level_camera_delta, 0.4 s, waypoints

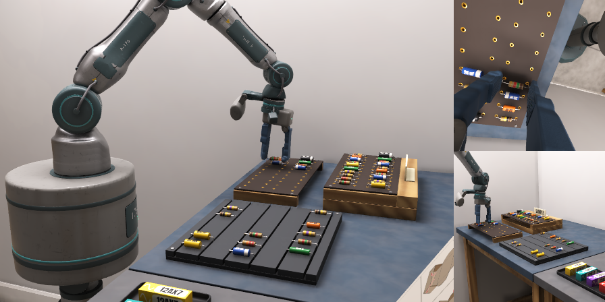R 119 346 1410, -12 99 4, -93 -12 36, 49. Camera 394, 0 23 97, 100 1 0

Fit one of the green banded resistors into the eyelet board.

R501508505501500500494
